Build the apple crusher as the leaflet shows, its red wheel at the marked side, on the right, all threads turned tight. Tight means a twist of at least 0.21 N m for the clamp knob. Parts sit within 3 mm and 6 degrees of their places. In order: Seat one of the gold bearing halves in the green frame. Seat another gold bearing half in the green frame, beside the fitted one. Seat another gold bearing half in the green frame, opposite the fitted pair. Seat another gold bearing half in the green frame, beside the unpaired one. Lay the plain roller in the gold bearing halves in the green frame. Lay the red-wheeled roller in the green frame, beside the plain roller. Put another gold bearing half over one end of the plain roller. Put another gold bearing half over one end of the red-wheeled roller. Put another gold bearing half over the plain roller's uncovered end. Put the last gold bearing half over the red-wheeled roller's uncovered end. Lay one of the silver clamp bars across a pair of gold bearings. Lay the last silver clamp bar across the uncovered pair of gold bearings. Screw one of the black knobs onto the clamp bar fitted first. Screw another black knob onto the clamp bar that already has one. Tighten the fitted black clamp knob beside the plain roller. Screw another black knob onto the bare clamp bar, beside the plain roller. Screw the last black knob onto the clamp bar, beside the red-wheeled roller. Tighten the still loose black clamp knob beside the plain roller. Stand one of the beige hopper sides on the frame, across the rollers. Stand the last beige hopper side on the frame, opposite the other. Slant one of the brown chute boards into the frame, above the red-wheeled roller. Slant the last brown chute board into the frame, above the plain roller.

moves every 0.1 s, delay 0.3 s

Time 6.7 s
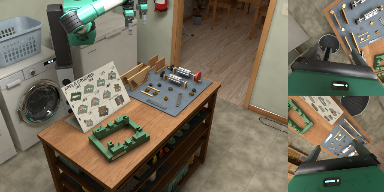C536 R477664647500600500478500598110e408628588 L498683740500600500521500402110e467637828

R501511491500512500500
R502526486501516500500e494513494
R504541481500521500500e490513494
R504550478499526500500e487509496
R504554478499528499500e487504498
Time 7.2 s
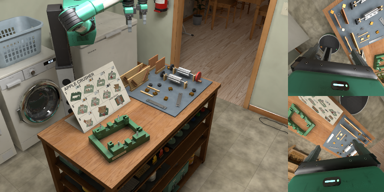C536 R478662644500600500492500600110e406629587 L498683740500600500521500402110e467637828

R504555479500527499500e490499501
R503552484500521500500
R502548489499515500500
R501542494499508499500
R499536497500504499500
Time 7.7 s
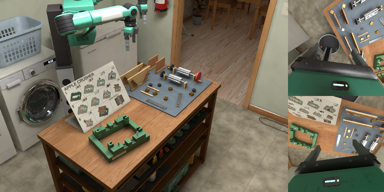C536 R481690632500600501537500593110e400631587 L498683740500600500521500402110e467637828

R498533500
R498530501
R498526502
R499519501
R499511501
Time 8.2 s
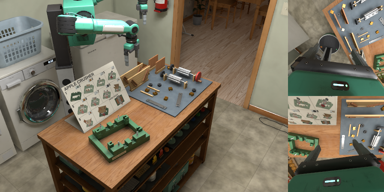C536 R482711630500600500547500588110e403633586 L498683740500600500521500402110e467637828

hold
hold
hold
hold
hold
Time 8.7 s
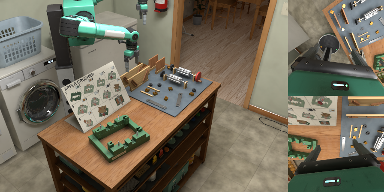C536 R482718630500600500547500588110e405634585 L498684740500600500521500402110e467637828

R498498501
hold
hold
R498498502
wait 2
Re501512496
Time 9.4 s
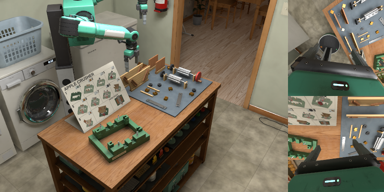C536 R482718630500600500547500588110e405634585 L498683740500600500521500402110e467637828

Re499523492
Re498527491
Re501526493
R499499500e501525494
Re502524495
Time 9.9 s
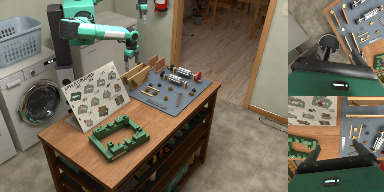C536 R482718630500600500547500588110e404641583 L498683740500600500521500402110e467637828

Re500521495
Re501519496
Re502520497
Re504520498
Re503518498
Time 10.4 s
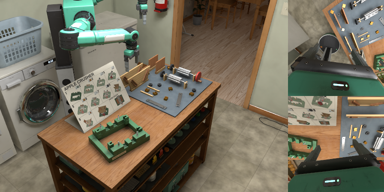C536 R482718630500600500547500588110e403652581 L498683740500600500521500402110e467637828

Re502517498
Re503516499
Re503516499
Re503516499
Re503515499
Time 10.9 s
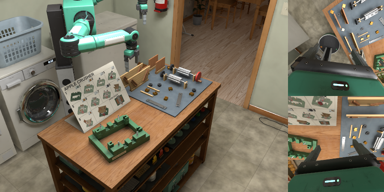C536 R482718630500600500547500588110e403661579 L498683740500600500521500402110e467637828

Re504513499
Re503514500 Le501501498
Re503514501
Re503515501
Re504512501
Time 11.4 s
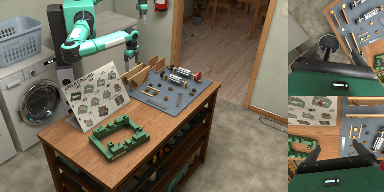C536 R482718630500600500547500588110e404668579 L498683740500600500521500402110e467637828

hold
hold
hold
hold
R500491501500502500500 L493499510
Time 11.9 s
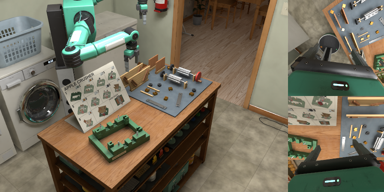C536 R482718630500600500547500588110e404673579 L498684740500600500521500402110e467637828

R501485502500504500500 L486499520
R504489505500509500500 L478499533
R508499508500515500500 L471499542
R513511510500523500500 L466499550
R517520511499530500460 L464499554e471501552
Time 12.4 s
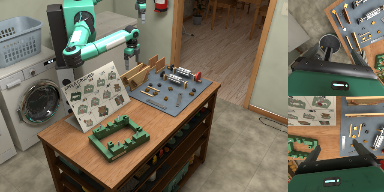C536 R483715630500600500553500585110e406673579 L493683747501600500521500402110e464638836

R520526513499536500460 L462499556500500501500
R522528514500538500460 L462499556
R522528514500539499460 L462500555
R523529514500540499468 L462499556e454509548
R522528515500539499500 L462499556e449509545
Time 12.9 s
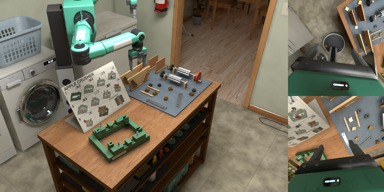C536 R493725636499600500589501545069e418670580 L476683774501600499521499402110e449640864

R522528515500539500500 L461499556e443512544
R522528515500539500500 L461499556e439516541
R523528514500540499500 L462499555e436518536
R523528514500540499500e534499514 L467499550e439516528
R522528514500539500500e535499515 L471499542
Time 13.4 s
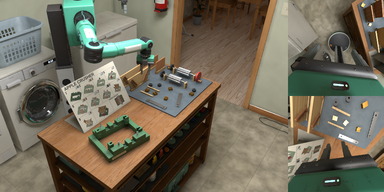C536 R505741643499600500597501475037e435669584 L456684803501600499521499402110e420646888

R521526512500535500500 L479499531
R518527510500530499500 L486500521
R513531508500523499500 L492499511
R509535506500516500500
R504535503500509500500
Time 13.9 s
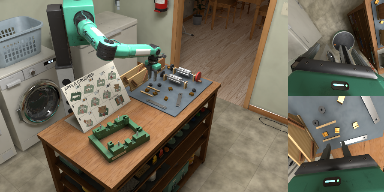C536 R517756650500600500562500421037e451670591 L444684823501600500521500402110e395653898

R501532501
R499525500
R498518500500500499500
R498510500
hold
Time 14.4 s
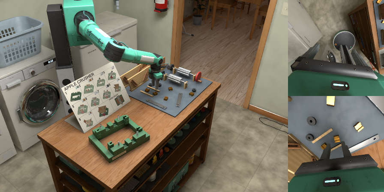C536 R520773652499600500549500413037e459675596 L443684824500600500521500402110e393653899

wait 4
R499499499 L498499500
hold
hold
hold
R500507499499497500500
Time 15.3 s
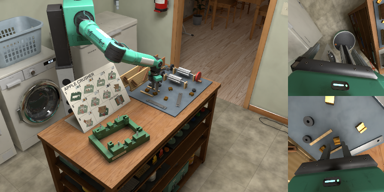C536 R520776651500600500548500413037e459676597 L443684824500600500521500402110e394653899

R502515498499494499500
R501518498e509504507
R500515499
R499508500
R499502500500499500500
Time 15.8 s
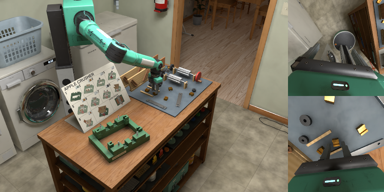C536 R521781651501600499553499415037e461677598 L443683824500600500521500402110e393653899

hold
R499499501500500500500
hold
R499499500500500500475
hold
hold
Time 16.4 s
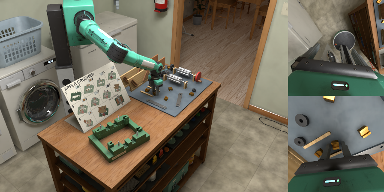C536 R521784651501600499554499416037e462677599 L443683824500600500521500402110e393653899

hold
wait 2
R498489499
R497480496
R494477487
R491480476
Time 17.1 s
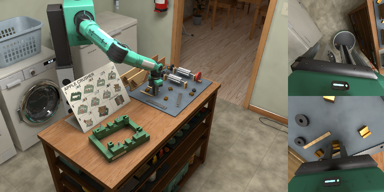C536 R521783651500600499554499416023e461677598 L443683824500600500521500402110e393653899

R486484462500499500500
R483488452 L498499500
R480489445500499500500
R479489442500498500500
R478489441
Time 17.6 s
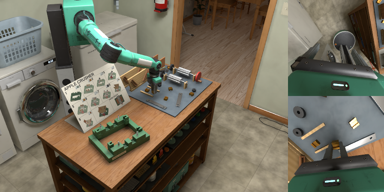C536 R516774638501600499554499416023e447673589 L443684824500600500521500402110e393653899

R478488440500499500500
R478488440500499500500
R479488440500498500500e463497493
R479489440499498500500e467499494
R479489441e469500496 Le501500500
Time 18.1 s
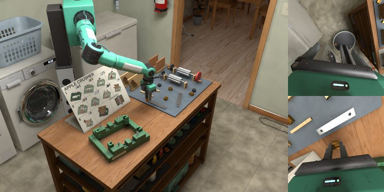C536 R505768607501600500556500417023e424669581 L443683824500600500521500402110e393653899

R479488441500499500500e473499497
R479488441500498500500e477499498
R477489440e481500499
R478488441499499500500e485500500
R479488441499498500500e490500500
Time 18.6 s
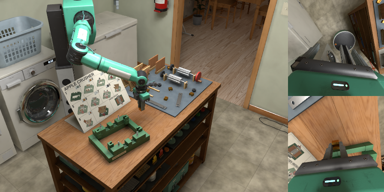C536 R494763576500600500559500419023e408669579 L443683824500600500521500402110e393653899

R479488441e495501500
R478488440e498501500
R479488441500499500500e504502501
R480489445500498500500
R482491451
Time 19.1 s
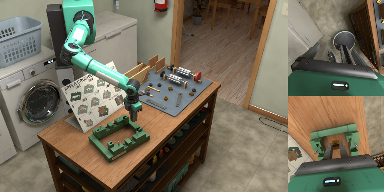C536 R483758544500600500561500421023e403669579 L443683824500600500521500402110e393653899

R486499463499499500500
R490508473
R494517485
R496521493
R498520499
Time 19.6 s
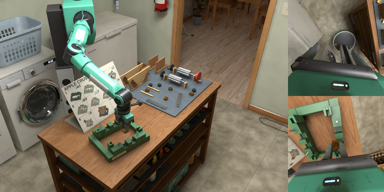C536 R473755519500600501563501422023e410670579 L443683824500600500521500402110e393653899

R498516500
R499508501
R499501501
hold
hold
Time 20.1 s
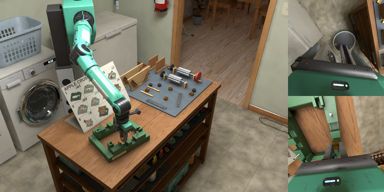C536 R472765516500600500563500422023e417671580 L443683824500600500521500402110e393653899

hold
hold
R499499502
hold
hold
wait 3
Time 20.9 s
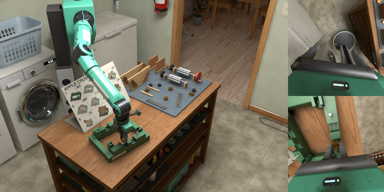C536 R473766516500600500563500422023e417671580 L443683824500600500521500402110e393653899

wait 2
R499499500
R499500499
R499502500
R499503500
R498504501
R498504501e509498501
R499504501
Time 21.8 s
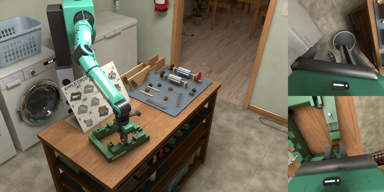C536 R473767516500600500563500422023e419671580 L443683824500600500521500402110e393653899

R499504501
R499504501
R499504501
R499504501
R498504501
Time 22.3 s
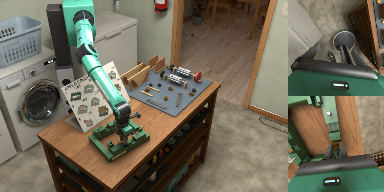C536 R473770516500600500563500422023e423671581 L443683824500600500521500402110e393653899

R498504501
R498504501
R499504500
R499504500
R499504501e506504502
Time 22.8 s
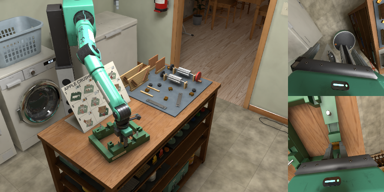C536 R473773516500600500563500422023e426671582 L443683824500600500521500402110e393653899

R499498501e499500500
hold
hold
hold
hold
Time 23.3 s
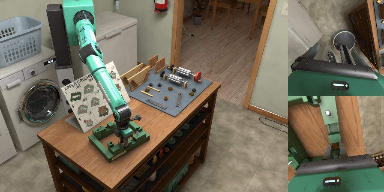C536 R473774516500600500563500422023e427672582 L443683824500600500521500402110e393653899

hold
hold
R500499500
R500500499
R500501499
R500500499
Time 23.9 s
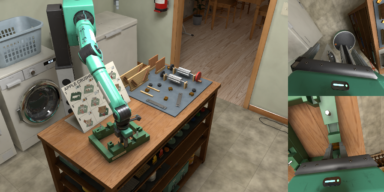C536 R473774516500600500563500422023e428672582 L443683824500600500521500402110e393653899

hold
R500500500
R499500501
R498500502
R497500503
